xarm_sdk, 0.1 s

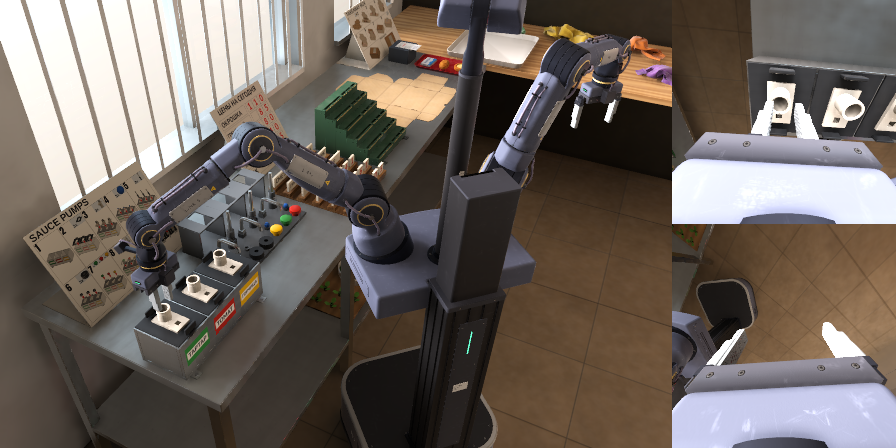R 181 -565 378, 0 0 -100, 0 -100 0, 110. L 5 746 185, 0 0 -100, 71 -71 0, 30. Base. Camera -1102 655 1232, 75 -24 -62, -30 -95 0
right.set_servo_cartesian([181.2, -565.3, 377.6, 180.0, 0.1, 0.0])
right.set_gripper_position(850)
left.set_servo_cartesian([5.3, 746.1, 185.1, -180.0, 0.0, 44.9])
left.set_gripper_position(232)
base.move(0.0, 0.0, 0.0)

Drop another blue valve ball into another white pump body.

right.set_servo_cartesian([181.2, -565.9, 377.3, 180.1, 0.1, 0.0])
left.set_servo_cartesian([35.6, 721.6, 197.5, -180.1, 0.1, 42.5])
